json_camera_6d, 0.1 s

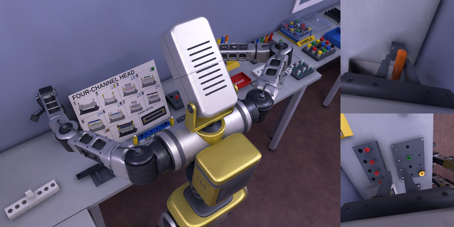R 150 -120 1480, -3 65 76, 56 64 -52, 27. L -492 60 1406, -3 65 76, -56 -64 53, 32. Base. Camera 1216, 3 -65 -76
{"right": {"position": [0.150, -0.120, 1.480], "rotation": [0.826, -0.411, 0.385, 0.562, 0.640, -0.524], "gripper": 0.027}, "left": {"position": [-0.492, 0.060, 1.406], "rotation": [-0.829, 0.407, -0.383, -0.558, -0.642, 0.525], "gripper": 0.032}, "base": [0.000, 0.000, 0.000]}

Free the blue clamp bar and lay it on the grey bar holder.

{"right": {"position": [0.150, -0.120, 1.480], "rotation": [0.827, -0.410, 0.386, 0.562, 0.639, -0.525], "gripper": 0.027}, "left": {"position": [-0.490, 0.036, 1.376], "rotation": [-0.829, 0.408, -0.383, -0.559, -0.641, 0.526], "gripper": 0.032}, "base": [0.000, 0.000, 0.000]}
